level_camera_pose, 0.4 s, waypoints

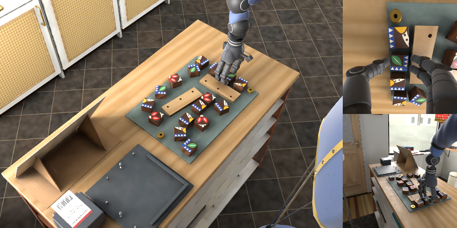R 255 1141 1096, -1 100 0, -69 0 -72, 52, tips 0 -38 177, 15 37 178, -15 37 178. Base. Camera 1189, 1 79 61, 100 -1 0
R564785524499600500431500428052t500500500i500500500m500500500 B500500500

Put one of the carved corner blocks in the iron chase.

R564786524499600500431500428042t500505500i500495500m500495500
